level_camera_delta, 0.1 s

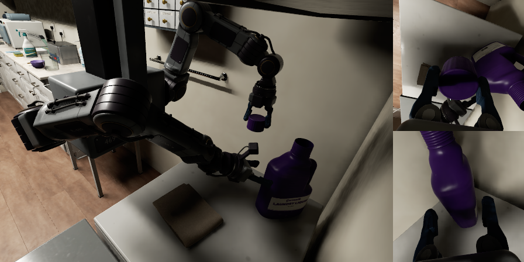R 222 405 462, 91 37 17, 18 0 -98, 72. L 223 298 601, 0 100 0, 79 0 -62, 59. Base. Camera 588, 3 51 86, 100 -7 0

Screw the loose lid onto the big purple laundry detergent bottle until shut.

R500500500500500500500 L530473478500476500491 B500500500
